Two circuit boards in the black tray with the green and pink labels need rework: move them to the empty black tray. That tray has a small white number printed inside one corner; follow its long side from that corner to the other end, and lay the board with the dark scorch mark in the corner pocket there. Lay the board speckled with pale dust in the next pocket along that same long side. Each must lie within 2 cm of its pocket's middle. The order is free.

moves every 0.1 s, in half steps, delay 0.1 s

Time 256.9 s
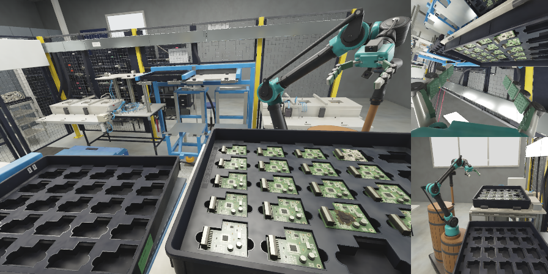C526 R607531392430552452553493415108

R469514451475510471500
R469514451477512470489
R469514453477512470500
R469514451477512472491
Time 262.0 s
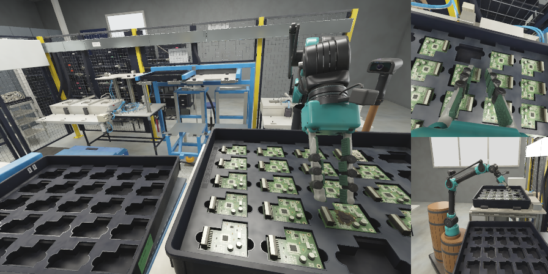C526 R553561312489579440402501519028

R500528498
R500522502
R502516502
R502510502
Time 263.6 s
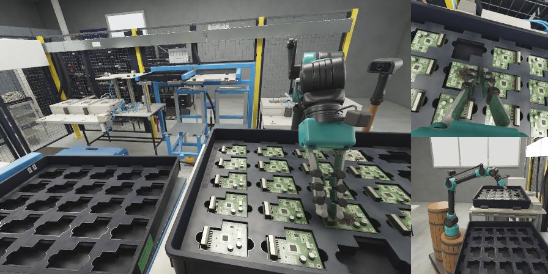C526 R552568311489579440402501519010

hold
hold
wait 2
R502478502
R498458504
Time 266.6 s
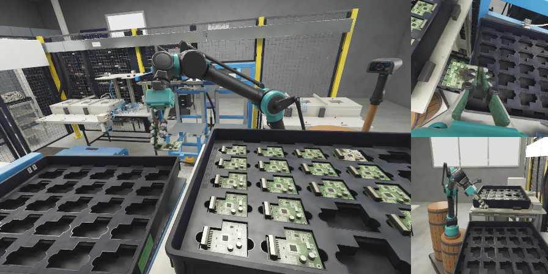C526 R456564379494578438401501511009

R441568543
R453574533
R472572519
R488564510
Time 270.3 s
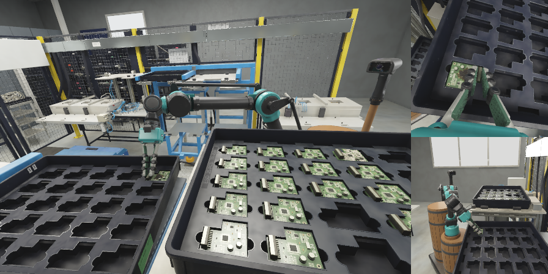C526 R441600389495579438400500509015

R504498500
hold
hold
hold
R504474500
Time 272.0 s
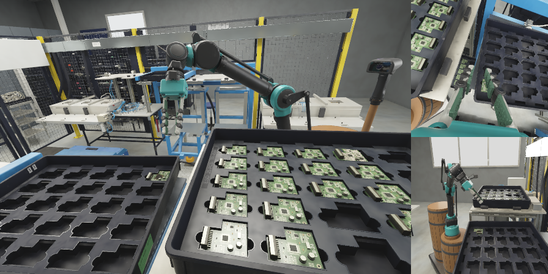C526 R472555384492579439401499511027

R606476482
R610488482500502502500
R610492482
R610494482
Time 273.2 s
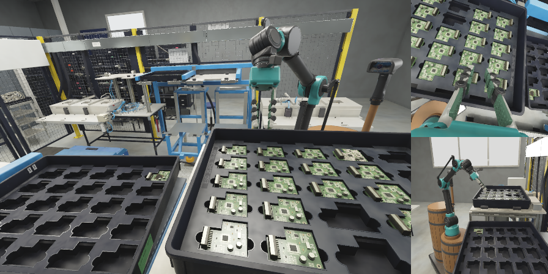C526 R541550372488579440401497516027

R610492482
R610492482
R608494482498500500500
R606498482
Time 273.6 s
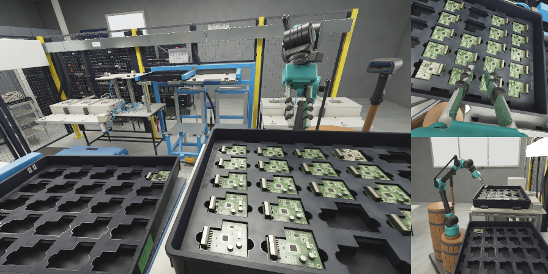C526 R564549368486579440402496517027

R602500484500500498500
R590502486500500498500
R576506488
R556508491
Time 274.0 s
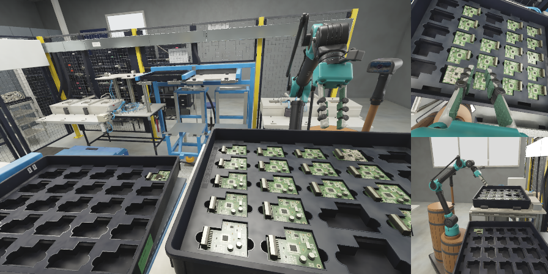C526 R585549365485579440402495518027

R540508493
R522504496
R508500498
hold
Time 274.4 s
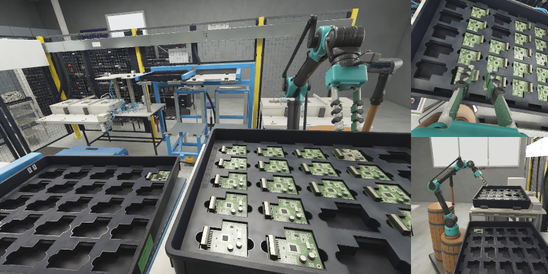C526 R592551364486579440402496518027

hold
hold
hold
R500500502
hold
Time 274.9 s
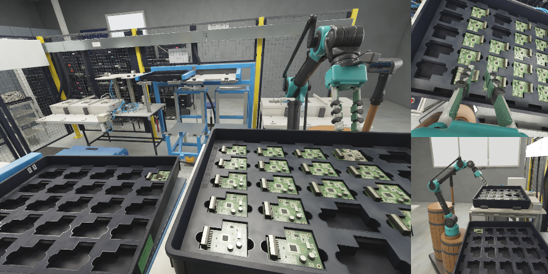C526 R592551364486579440402496518027

R500500502
hold
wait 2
R500512498
R500526496
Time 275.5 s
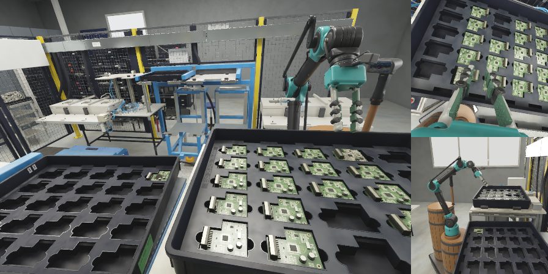C526 R591551364486579440402496518027

R498538494
R498542494500500502500
R500540496
R500534498
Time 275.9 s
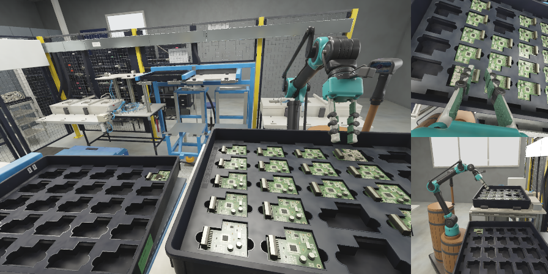C526 R591560362485579440402495518027

R500528498
R500524500
R502518500
R502510500
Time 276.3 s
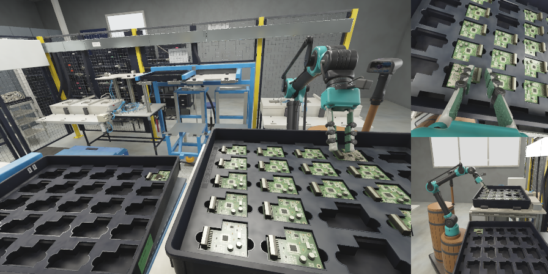C526 R591566362485579440402495518027

R502504500
hold
R500498500500500500472
R500498500
hold
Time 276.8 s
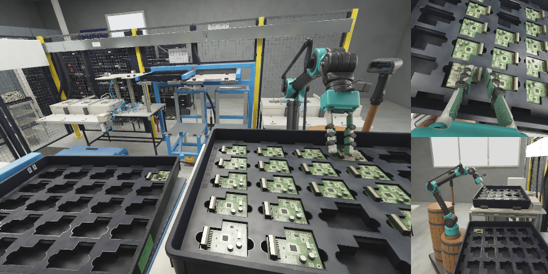C526 R591567362485579440402495518027

hold
hold
hold
hold
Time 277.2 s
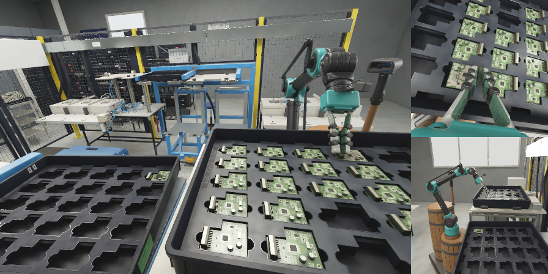C526 R591567362485579440402495518010

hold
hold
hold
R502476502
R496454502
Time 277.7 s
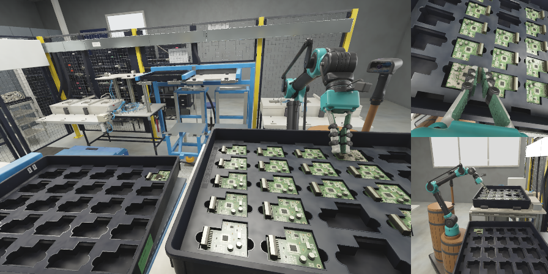C526 R591567362485579440402495518010

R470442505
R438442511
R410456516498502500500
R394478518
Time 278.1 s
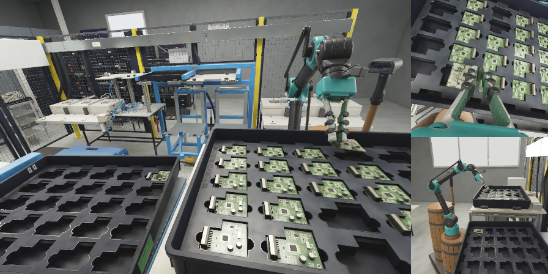C526 R584557363486579440402496517011

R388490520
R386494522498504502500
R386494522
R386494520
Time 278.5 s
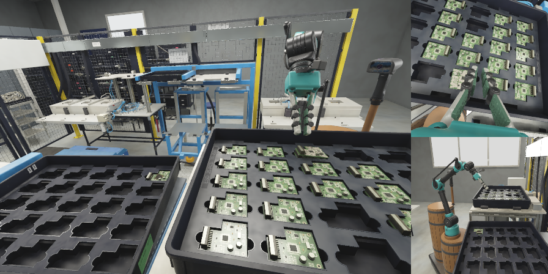C526 R561553367486578439402497518012

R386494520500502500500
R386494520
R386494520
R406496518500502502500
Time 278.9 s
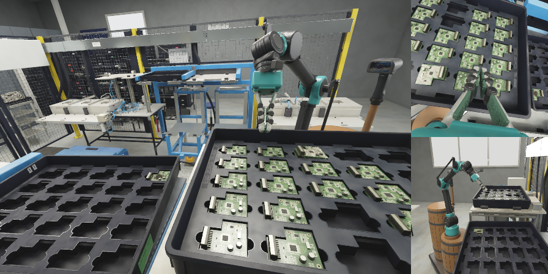C526 R536552371487577438402498519000

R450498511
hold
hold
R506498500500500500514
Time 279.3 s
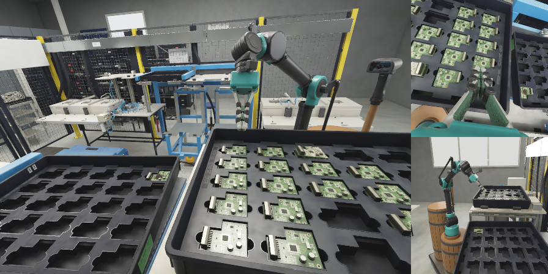C526 R523552374486577438402498519000

R526496499500498500508
R552496495500496500516
R582496490502496502500
R602496488502494502519
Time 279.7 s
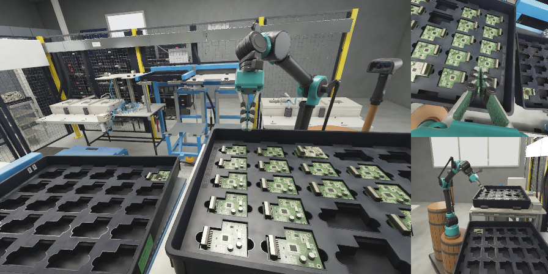C526 R529552373487577438402498518005

R610496488502494502500
R608496488502494500514
R598496490502494500500
R582496492500494500500
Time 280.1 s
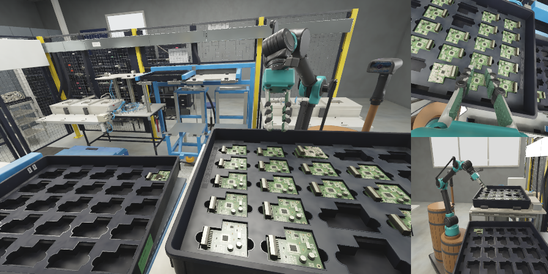C526 R551551370488578439401496515028

R562498493
R544498495500496498500
R524498499
hold
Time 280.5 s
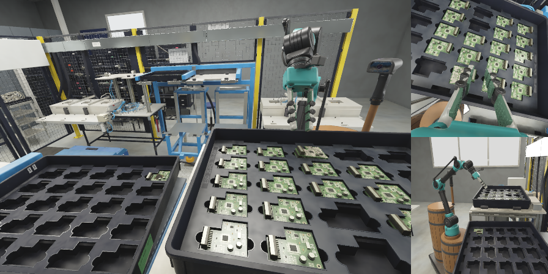C526 R565551369489579439401495512028

hold
hold
R502510498
R502524494
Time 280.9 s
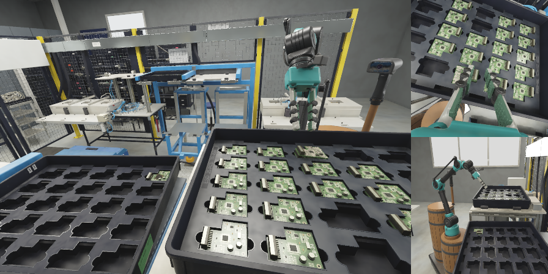C526 R565551369490579439401496511028

R502536492
R500540492
R500536494500498500500
R502532496
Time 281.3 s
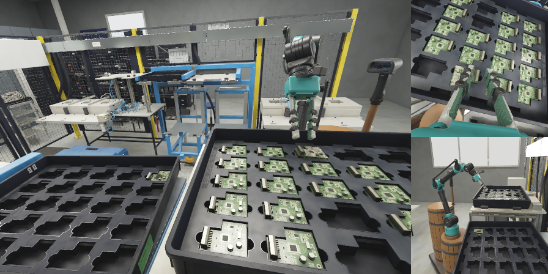C526 R566558367490579439401496511028

R502526500
R502522500
R500516500
R500510500
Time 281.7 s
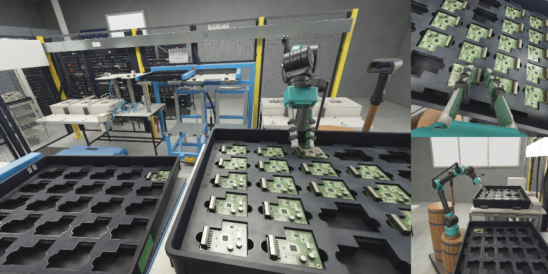C526 R566565367490578439401496510028

R502504502
hold
hold
R500498500500500500472
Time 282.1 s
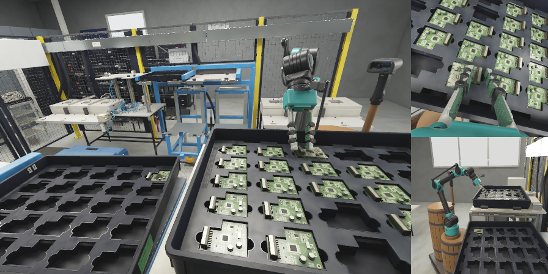C526 R566566367490579439401496510028

hold
hold
hold
hold
hold
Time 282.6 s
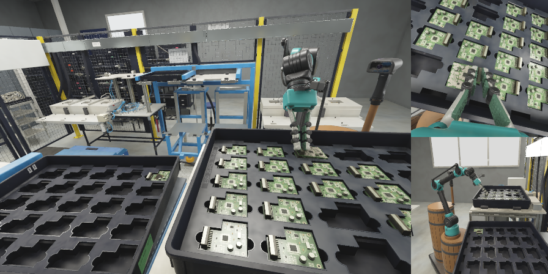C526 R565566367490579439401496510010

hold
hold
hold
hold
R502476500
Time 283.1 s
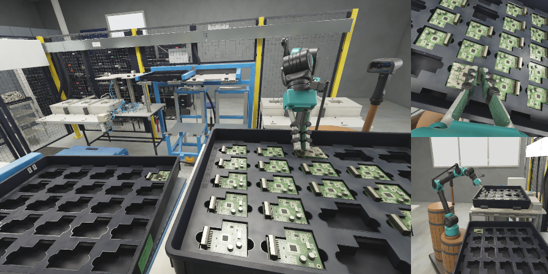C526 R565566367490579439401496510010

R496454502
R470442505500502500500
R440442511
R412458514500504500500
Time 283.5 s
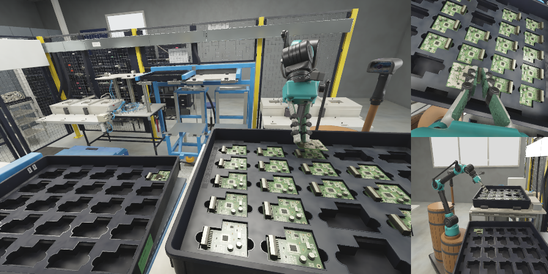C526 R563559367490579439401496511010

R396478518
R388490520498504500500
R386492520498506500500
R386494520
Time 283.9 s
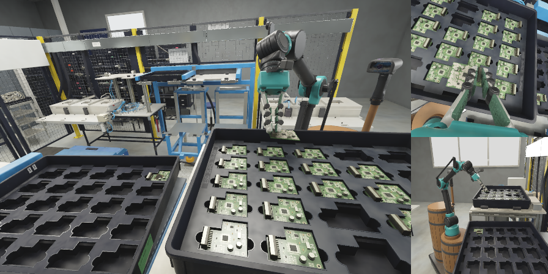C526 R542552371490578439401497513010

R386494520500506502500
R388494520
R388496520500506500500
R388496518
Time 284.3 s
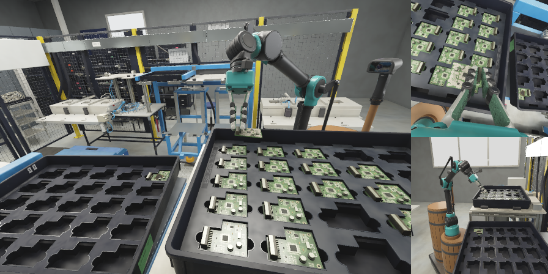C526 R518551375488578438401498516010

R388496520500506500500
R388498520
R390500520498504500500
R390506518498506500500
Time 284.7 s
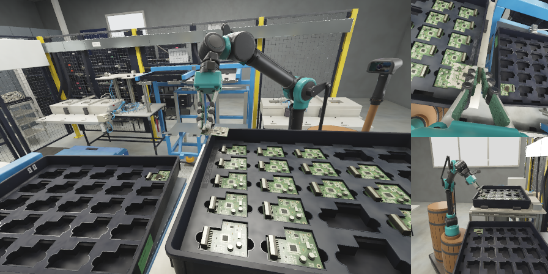C526 R493551379487578439402499519010

R392514518
R394526518500504500500
R398538518500504500500
R400546516498506500500
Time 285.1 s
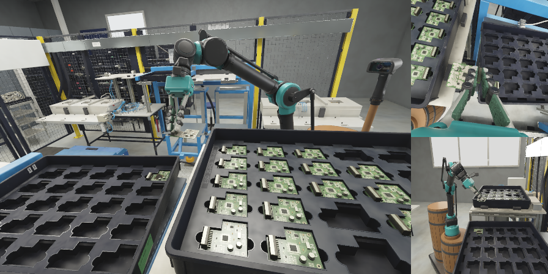C526 R469554383486578438402500521010

R404550516
R404552518500504502500
R406552516500504500500
R406552516500504500500
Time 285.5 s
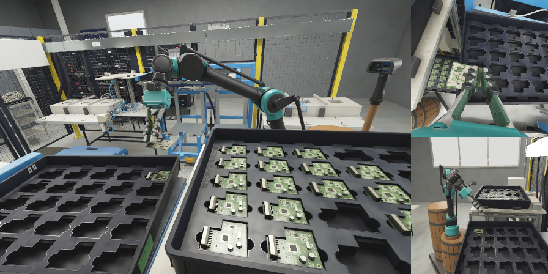C526 R448566387485577438403500524010

R406552516500504500500
R408556516
R414558514500498500500
R432556511500492500500
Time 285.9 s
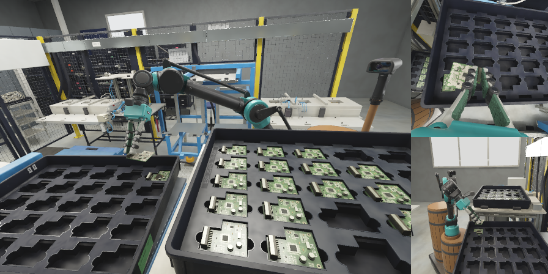C526 R427578390484577438404501526010

R450554507500488500500
R468544503500488502500
R482532502500490502500
R494514500500494500500
